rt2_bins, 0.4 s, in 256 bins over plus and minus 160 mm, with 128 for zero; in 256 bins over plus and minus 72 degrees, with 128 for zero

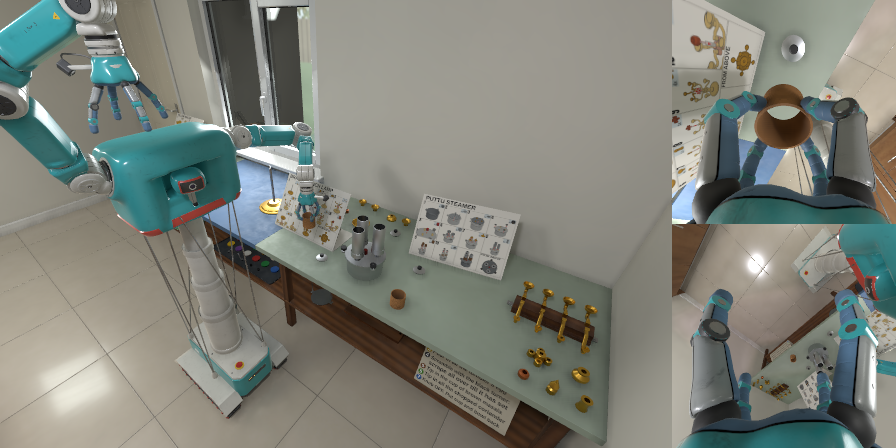R 364 -209 787, 0 0 -100, 0 100 0, 126, tips 0 -73 123, 72 0 123, 0 72 123, -72 0 123. L 307 392 220, 1 0 -100, 92 -40 1, 53, tips 0 33 122, 33 0 122, 0 -33 122, -33 0 122. Base. Camera 1148 -481 970, -51 66 -55, 79 61 0

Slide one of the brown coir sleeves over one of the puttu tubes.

0 128 128 128 128 128 128 0 128 128 128 128 128 128 128 128 128 128 128 128 184 176 174 129 128 109 178 128 128 128 128 128 128 128 128 128 128 128 128 128 128 128
